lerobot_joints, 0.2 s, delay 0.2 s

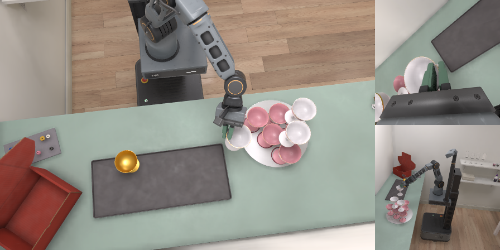R joints -33 14 107 124 -36 102, 541 207 250, 70 -12 -71, -38 -90 -22, 9. Torso joints 472. Base. Camera 741 38 1165, -26 3 -96, 11 99 0
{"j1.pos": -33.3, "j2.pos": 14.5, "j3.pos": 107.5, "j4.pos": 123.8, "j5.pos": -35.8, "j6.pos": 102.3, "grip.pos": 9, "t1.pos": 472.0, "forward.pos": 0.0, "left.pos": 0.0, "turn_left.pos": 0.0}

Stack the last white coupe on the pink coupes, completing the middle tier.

{"j1.pos": -43.4, "j2.pos": 15.6, "j3.pos": 102.7, "j4.pos": 128.1, "j5.pos": -37.0, "j6.pos": 96.4, "grip.pos": 0, "t1.pos": 472.1, "forward.pos": 0.0, "left.pos": 0.0, "turn_left.pos": 0.0}
